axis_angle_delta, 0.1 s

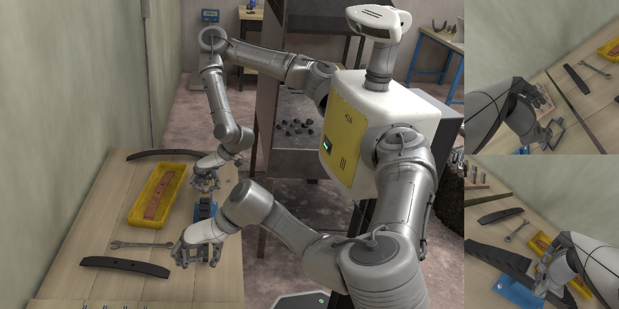R 469 -203 147, 0 -1 -100, 99 -16 0, 11, tips 16 31 122, 18 70 123, 7 47 80, -11 44 71. L 542 196 233, 0 0 -100, -98 18 0, 50, tips 13 -17 134, 26 -84 135, 7 -84 135, -11 -44 72. Base. Camera 623 850 939, -19 -83 -52, -98 19 5

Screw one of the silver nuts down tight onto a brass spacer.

right position: 0.0 -0.1 0.1; rotation: 0.02 0.00 1.00 30.0; gripper: 1.1; thumb: 0.0 0.1 0.0; index: 0.1 0.0 0.0; middle: 0.0 0.0 -0.1; ring: 0.0 0.0 -0.1
left position: 0.0 0.0 0.0; rotation: 0.98 -0.16 0.09 0.1; thumb: -0.1 0.1 0.0; index: 0.0 -0.1 0.0; middle: 0.0 -0.1 0.0; ring: 0.0 0.0 0.0
base: 0.0 0.0 0.0
